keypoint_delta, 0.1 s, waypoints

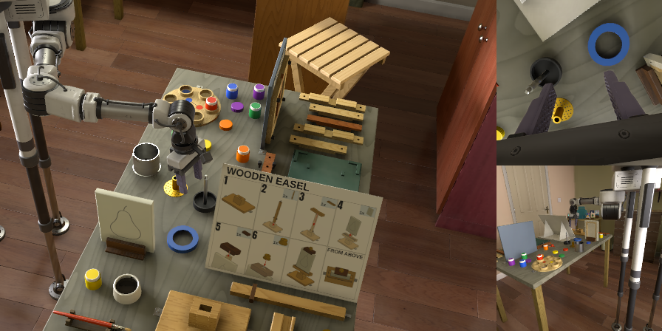R -53 1273 1193, 13 99 -8, -54 0 -84, 59. Base. Camera 1452, 6 71 71, 100 -8 0

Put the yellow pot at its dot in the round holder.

R481497419500501495482501509 B501500499
